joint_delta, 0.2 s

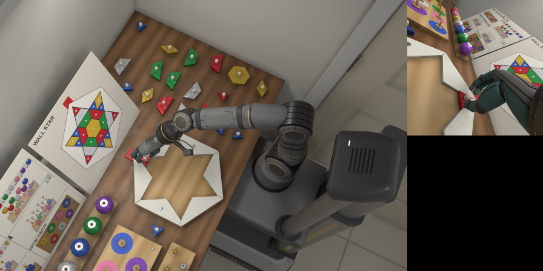R joints 10 2 25 121 52 26 -73, 449 184 47, 8 9 -99, 68 72 12, 23, tips 13 21 105, 20 57 105, 5 57 105. Torso joints 384. Base. Camera 221 591 1461, 6 -37 -93, -90 -43 11

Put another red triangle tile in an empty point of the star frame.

R503472493495477531531501t500499500i500501499m500501500
